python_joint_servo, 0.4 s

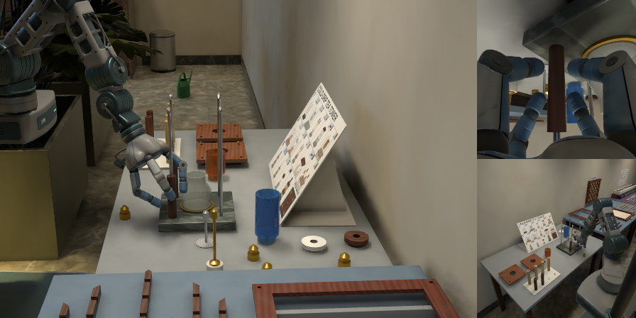R joints 57 -36 39 123 5 -19 -36, 582 -342 808, 53 -30 -79, 84 33 44, 47, tips 0 -33 157, 32 0 157, 0 33 158, -34 0 157. Torso joints 580. Base. Camera 797 -1820 1459, -3 94 -35, 100 3 0
arm.servo_j([1.002, -0.629, 0.675, 2.139, 0.094, -0.329, -0.633])
arm.gripper.move(0.047)
arm.move_thumb(0.000, -0.033, 0.157)
arm.move_index(0.032, 0.000, 0.157)
arm.move_middle(0.000, 0.033, 0.158)
arm.move_ring(-0.034, 0.000, 0.157)
torso.move(0.580)
base.move(0.000, 0.000, 0.000)

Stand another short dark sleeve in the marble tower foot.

arm.servo_j([1.007, -0.650, 0.565, 2.234, 0.104, -0.311, -0.619])
arm.gripper.move(0.055)
arm.move_thumb(0.000, -0.036, 0.157)
arm.move_index(0.038, 0.000, 0.158)
arm.move_middle(0.000, 0.037, 0.158)
arm.move_ring(-0.037, 0.000, 0.158)
